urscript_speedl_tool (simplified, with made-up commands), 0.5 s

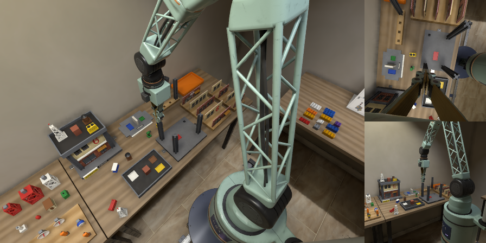R -114 724 559, 0 100 0, 70 0 -71, 0. Base. Camera 930, 1 80 60, 100 -1 0

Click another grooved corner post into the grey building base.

speedl(in_tool([0.000, -0.001, 0.033, 0.00, 0.00, 0.00]), a=5)
rq_move(255)
set_base([0.000, 0.000, 0.000])
